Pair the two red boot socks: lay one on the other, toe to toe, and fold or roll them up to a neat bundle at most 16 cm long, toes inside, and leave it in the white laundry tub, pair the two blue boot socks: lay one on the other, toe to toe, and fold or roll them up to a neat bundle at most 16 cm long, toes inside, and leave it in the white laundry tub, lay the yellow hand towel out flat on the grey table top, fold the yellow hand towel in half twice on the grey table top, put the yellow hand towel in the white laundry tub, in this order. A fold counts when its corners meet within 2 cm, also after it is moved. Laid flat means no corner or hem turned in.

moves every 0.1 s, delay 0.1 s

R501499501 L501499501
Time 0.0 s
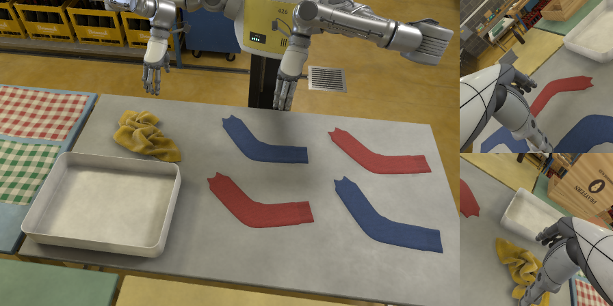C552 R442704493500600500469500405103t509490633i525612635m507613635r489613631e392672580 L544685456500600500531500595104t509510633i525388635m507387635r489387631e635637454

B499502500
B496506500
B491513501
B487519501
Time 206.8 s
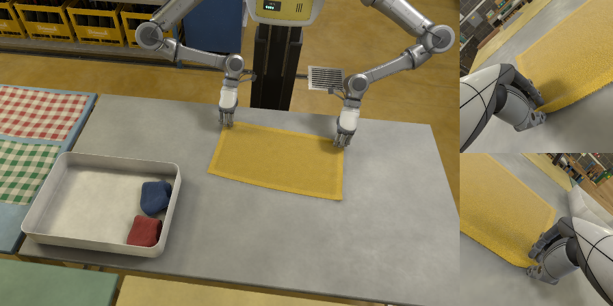C552 R504762498499600496477496403010t516537635i525563636m506563635r488559631e426690541 L610762472499600496523504597008t517462634i525436635m506438635r489445632e694687534

Rt501506500i500493500m500495500r500495500 Lt501495500i500505500m500504500
Rt501507500i500492499m500495500r500495500 Lt501495500i500505500m500505500
Rt501508499i499492498m500494500r500496500 Lt501494500i500506500m500505500
Rt501506498i499496498m500498499 Lt501495499i500507499m500503499
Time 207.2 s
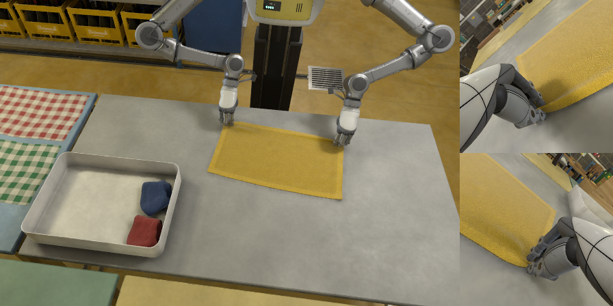C552 R504762498499600496477496403002t517540636i526557637m506560636r488554631e426690541 L610762472499600496523505597004t517460635i525440636m506441636r489449631e694687534

Rt502520493i497489496m500494497 Lt501494498i500505499m500502499
Rt504532487i495483493m500490495 Lt502480493i498510496m500506497
Rt505540480i494478489m499487494 Lt504467487i496516493m499510496
Rt505540480i493481491 Lt506459480i495521489m499513494
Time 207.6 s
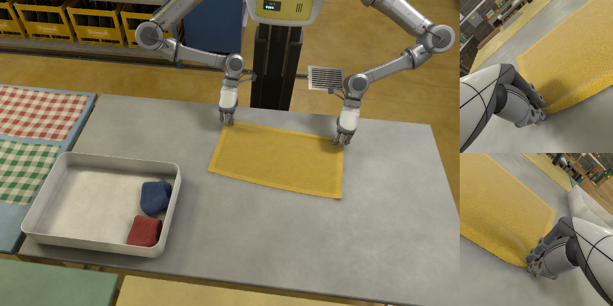C552 R504762498499600497477496403000t517543635i527548634m507559636r488551631e426690541 L610762472499600496522504597001t517460635i526443636m507442636r489449631e694687534

R499503502t505536481i494487493 Lt505460481
Rt505535482i494484492 Lt505461481
Rt505535482i495482491 Lt505461481
Rt505535482 Lt505462481
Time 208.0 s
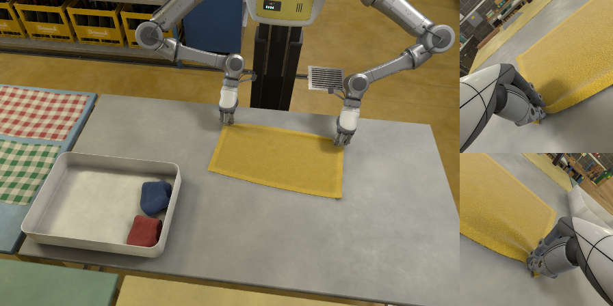C552 R504762498499600497477496403000t518545634i525552635m505559636r488551631e426690541 L610762472499600496523504597000t517458635i524442636m508443636r489449631e694687534

Rt504535482 Lt505462481
Rt504535482 Lt505462481
Rt504535482 Lt505462481
R498494499502500499500t504535482 L500493497502500499500t505462481
R496479493504500499500t504535482 L498478491505500499500t505462481
R494465483507500498500t504535482e492466486 L496464482507500498500t505462481
R492456474509500498500t504535482e492454481 L494456474509500497500t505462481
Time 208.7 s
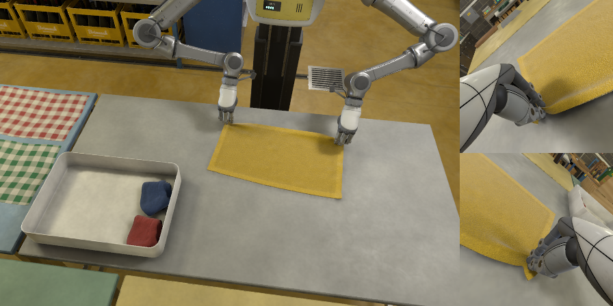C552 R503757496500600501477501403000t518546634i525552635m505559636r488551631e425687540 L610757470500600501523500597000t517458635i524442636m508443636r489449631e694684531

R490458466510500498500t504535482e494451481 L491458466510500497500t505462481
R488465458510500498500t504535482e499455481 L489464458510500497500t505462481
R488475456510500497500t504535482e502463483 L489474456510500498500t505462481
R489483459509500497500t504535482e504471485 L490483459509500498500t505462481
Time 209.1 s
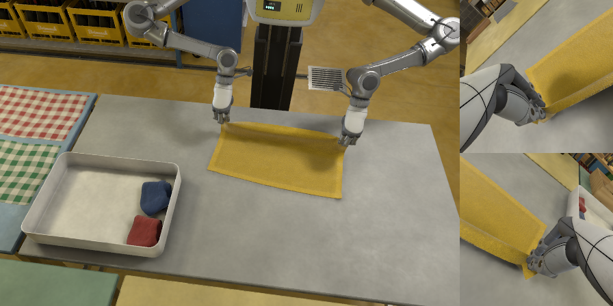C552 R499741481503599515478516404000t518546634i525552635m505559636r488551631e422668532 L606741454504599515522485596000t517458635i524442636m508443636r489449631e689671515

R492490471506500498500t504535482 L492490471506500498500t505462481
R496495488t504535482 L496495488t505462481
Rt504535482 Lt505462481
Rt504535482 L501499503t505462481
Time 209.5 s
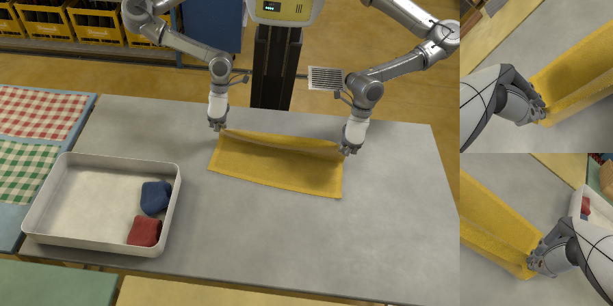C552 R496738471505597523478524405000t518546634i525552635m505558636r488551631e424659528 L604737444506597522522477595000t517458635i524442636m508443636r489449631e682667505

Rt504535482 Lt505462481
Rt504535482 Lt505462481
Rt504535482 Lt505462481
R500501500t504535482 L500500500t505462481
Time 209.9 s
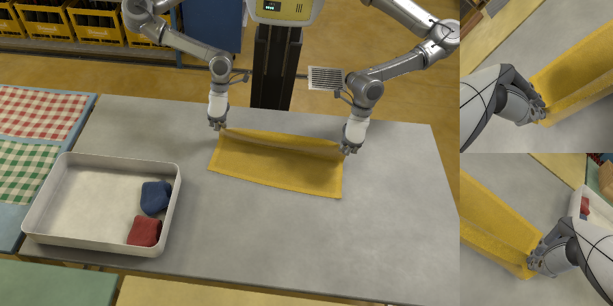C552 R496738471505597523478523405000t518546634i525552635m505558636r488551631e424660528 L604738445506597522522477595000t517458635i524442636m508443636r489449631e682667505

R500500501t504535482 Lt505462481
Rt504535482 Lt505462481
Rt504535482 Lt505462481
Rt504535482 Lt505462481
Rt504535482 Lt505462481
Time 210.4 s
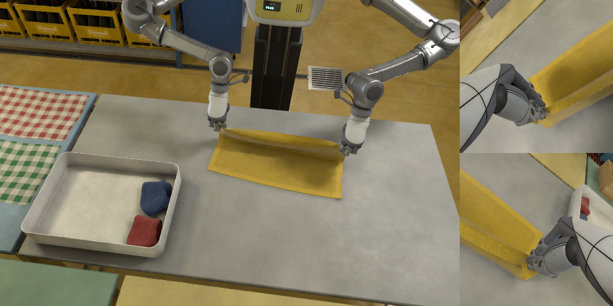C552 R496738471505597523478523405000t518546634i525552635m505558636r488551631e424660528 L604738444506597522522477595000t517458635i524442636m508443636r489449631e682667505

Rt504535482 Lt505462481
Rt504535482 Lt505462481
Rt504535482 Lt505462481
Rt504535482 Lt505462481
R497501493501501500500t504535482 L497501492502500500500t505462481
R494504481504501499500t504535482 L494504480504500499500t505462481
R490510469506500498500t504535482 L491510468506500499500t505462481
R488515462507500498500t504535482 L489515460507500498500t505462481
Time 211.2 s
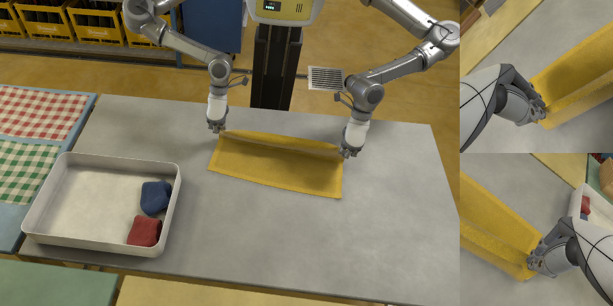C552 R495739468506597525477526406000t518546634i525552635m505558636r488551631e425660526 L603739441506597525522474594000t517458635i524442636m508443636r489449631e679668502

R489520463506501499500t504535482 L489520462506501498500t505462481
R491523469504501499500t504535482e519510483 L491523469504501499500t505462481
R493525477502500499500t504535482e517511486 L494525476502500499500t505462481
R494525482501500500500t504535482 L495525481501500499500t505462481i496522490
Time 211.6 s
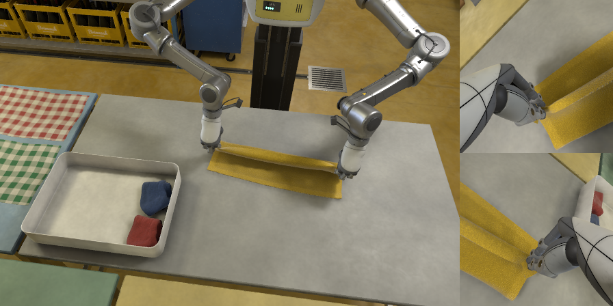C552 R491747452508593535478536409000t518546634i525552635m505558636r488551631e432662520 L599747425508593535522465591000t517458635i524442636m508443636r489449631e664672492

R495522486501500500500t504535482 L496522486t505462481
R496517490t504535482 L497516489500500500500t505462481
R498509495t504535482 L499509494t505462481
Rt504535482 Lt505462481
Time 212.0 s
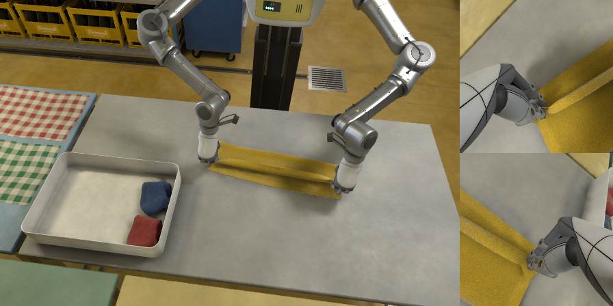C552 R489757445509592537478538410000t518546634i525552635m505558636r488551631e438667516 L597757417509593537522462590000t517458635i526443636m508443636r489449631e654678489

R500499502t504535482 Lt505462481
R500499502t504535482 Lt505462481
Rt504535482 Lt505462481
Rt504535482 Lt505462481
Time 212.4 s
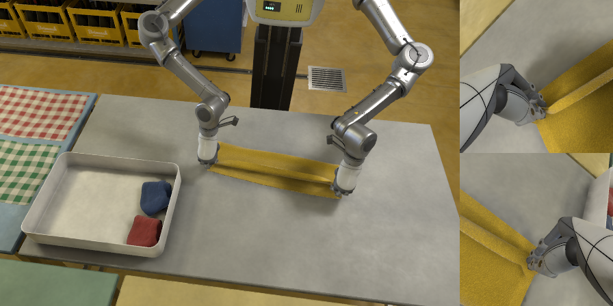C552 R489758445509593537478538410000t518546634i525552635m505558636r488551631e437668516 L597758417509593536522463590000t517458635i526443636m508443636r489449631e654678489

R500499501t504535482 Lt505462481
R500498502t504535482 L501498502t505462481
Rt504535482 Lt505462481
Rt504535482 Lt505462481
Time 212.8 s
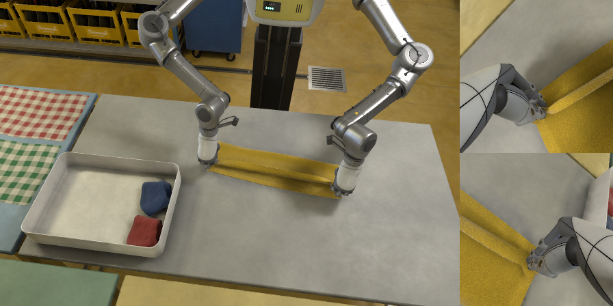C552 R489758445509593537478538410000t518546634i525552635m505558636r488551631e437668516 L597758417509593536522463590000t517458635i526443636m508443636r489449631e654678489

Rt504535482 Lt505462481
Rt504535482 Lt505462481
Rt504535482 Lt505462481
Rt504535482 Lt505462481
Rt504535482 Lt505462481
Rt504530485i496486493m501491495r500503500 Lt504467484i495518492m498508495r500497501
R500499501t500509494i500503500m501504498r500508500 Lt501487494i498501498m498496499r500491501
